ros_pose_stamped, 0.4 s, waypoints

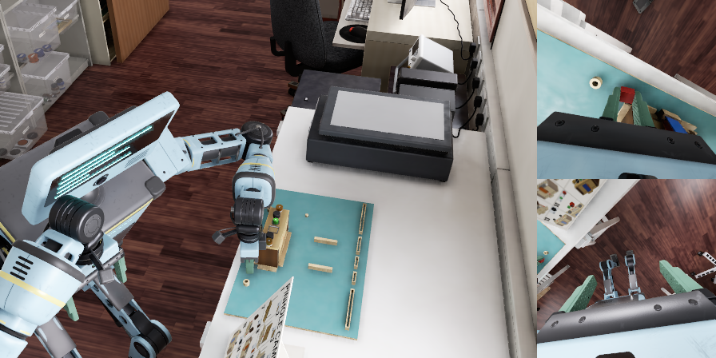R 340 -133 333, 0 0 -100, 0 -100 0, 110. L 354 321 27, 0 1 -100, -63 77 1, 22. Base. Camera 1047 -508 1257, -46 61 -65, 79 62 1
right_pose: {position: {x: 0.3397, y: -0.1332, z: 0.3333}, orientation: {x: -1.000, y: 0.000, z: 0.000, w: 0.000}}
right_gripper: {position: 0.1100}
left_pose: {position: {x: 0.3536, y: 0.3206, z: 0.0267}, orientation: {x: -0.336, y: 0.942, z: 0.003, w: 0.000}}
left_gripper: {position: 0.0220}
base: {forward: 0.0000, left: 0.0000, turn_left: 0.000}

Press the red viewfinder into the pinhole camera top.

left_pose: {position: {x: 0.3535, y: 0.3206, z: 0.0493}, orientation: {x: -0.336, y: 0.942, z: 0.004, w: 0.000}}
left_gripper: {position: 0.0000}
